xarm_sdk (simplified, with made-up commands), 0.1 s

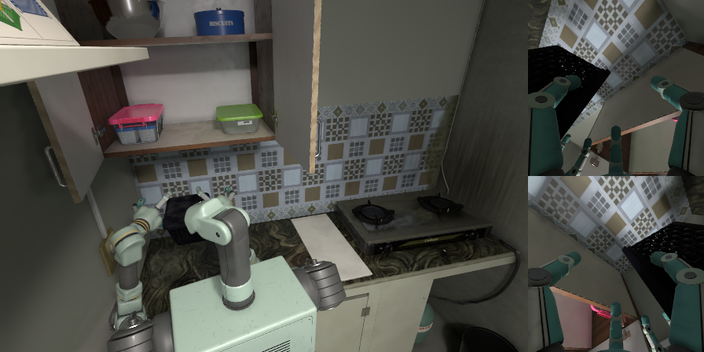R 555 -45 1345, 100 6 -7, -8 96 -26, 110, tips 0 -63 146, 54 31 147, -54 32 146. L 588 149 1344, 92 -40 -8, 40 88 26, 110, tips 0 63 147, 55 -32 147, -54 -31 146. Base. Camera -378 80 1864, 85 -31 -43, -36 -93 -4
right.set_servo_cartesian([555.4, -44.8, 1344.9, -105.4, 74.2, -101.5])
right.set_gripper_position(658)
right.move_thumb(0.0, -63.2, 146.3)
right.move_index(54.4, 31.5, 146.9)
right.move_middle(-54.4, 31.6, 146.5)
left.set_servo_cartesian([587.7, 148.6, 1344.0, 106.2, 74.2, 82.3])
left.set_gripper_position(657)
left.move_thumb(0.0, 62.7, 146.5)
left.move_index(54.9, -31.7, 146.8)
left.move_middle(-54.1, -31.3, 146.5)
base.move(0.0, 0.0, 0.0)

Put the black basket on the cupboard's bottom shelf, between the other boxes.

right.set_servo_cartesian([554.7, -39.1, 1346.5, -105.3, 75.5, -100.8])
right.set_gripper_position(676)
right.move_thumb(0.0, -63.4, 146.2)
right.move_index(49.8, 45.2, 145.5)
right.move_middle(-54.7, 31.9, 146.4)
left.set_servo_cartesian([585.5, 145.3, 1345.4, 106.7, 75.7, 82.7])
left.set_gripper_position(672)
left.move_thumb(0.0, 63.3, 145.9)
left.move_index(50.3, -44.8, 145.6)
left.move_middle(-54.5, -31.2, 146.2)
base.move(0.0, 0.3, -0.1)
